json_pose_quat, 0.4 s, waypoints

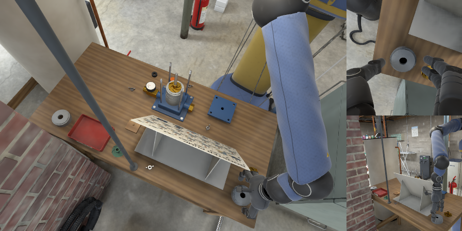R 901 167 57, -1 0 -100, -91 -41 1, 96, tips 0 -60 176, 15 59 178, -15 59 178. Base. Camera 1124 -87 900, -38 -18 -91, -54 84 6
{"arm": {"position": [0.901, 0.167, 0.057], "rotation": [0.003, 0.841, -0.542, -0.002], "gripper": 0.096, "thumb": [0.000, -0.060, 0.176], "index": [0.015, 0.059, 0.178], "middle": [-0.015, 0.059, 0.178]}, "base": [0.000, 0.000, 0.000]}

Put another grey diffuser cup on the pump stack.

{"arm": {"position": [0.902, 0.170, 0.020], "rotation": [0.002, 0.840, -0.542, -0.001], "thumb": [0.000, -0.059, 0.176]}}
